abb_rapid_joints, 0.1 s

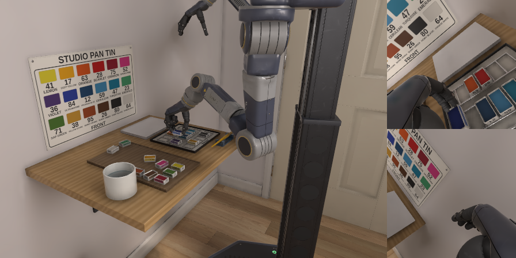R joints 92 88 -45 111 93 -98 18, 366 -384 409, 0 0 -100, 100 0 0, 96, tips 15 -12 123, 21 106 124, 4 106 125, -13 107 122, -28 104 102. L joints -79 9 31 102 -22 -75 26, 372 -77 59, 2 0 -100, -94 34 -2, 34, tips 15 -22 124, 23 -71 125, 6 -71 125, -11 -42 56, -22 -42 51. Torso joints 674. Base. Camera 117 965 495, 17 -91 -37, -98 -18 0
T_ROB_R: MoveAbsJ [92.2,87.9,-44.8,111.1,92.7,-97.9,18.2], vmax, fine, tool0;
T_ROB_R: g_MoveTo 96.0;
T_ROB_R: Set_thumb [14.9,-12.0,123.1];
T_ROB_R: Set_index [21.1,105.6,124.2];
T_ROB_R: Set_middle [3.9,106.3,125.3];
T_ROB_R: Set_ring [-12.6,106.7,121.6];
T_ROB_R: Set_little [-28.1,104.4,102.2];
T_ROB_L: MoveAbsJ [-79.0,8.9,30.5,101.9,-21.9,-75.3,26.4], vmax, fine, tool0;
T_ROB_L: g_MoveTo 34.1;
T_ROB_L: Set_thumb [14.7,-21.6,124.1];
T_ROB_L: Set_index [23.4,-70.8,125.2];
T_ROB_L: Set_middle [6.5,-70.7,125.0];
T_ROB_L: Set_ring [-10.5,-42.2,56.2];
T_ROB_L: Set_little [-22.1,-42.1,51.2];
Set_torso [674.1];
Set_base [0.0,0.0,0.0];

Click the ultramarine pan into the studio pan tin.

T_ROB_R: MoveAbsJ [92.2,87.9,-44.8,111.1,92.7,-97.8,18.3], vmax, fine, tool0;
T_ROB_L: MoveAbsJ [-79.9,9.3,30.0,99.1,-22.3,-72.9,28.5], vmax, fine, tool0;
T_ROB_L: g_MoveTo 19.6;
T_ROB_L: Set_thumb [17.5,-50.4,115.2];
T_ROB_L: Set_index [22.6,-56.3,121.2];
T_ROB_L: Set_middle [6.0,-56.2,120.1];
T_ROB_L: Set_ring [-10.7,-42.4,56.0];
T_ROB_L: Set_little [-21.7,-42.1,51.1];
Set_base [-0.1,0.1,0.0];
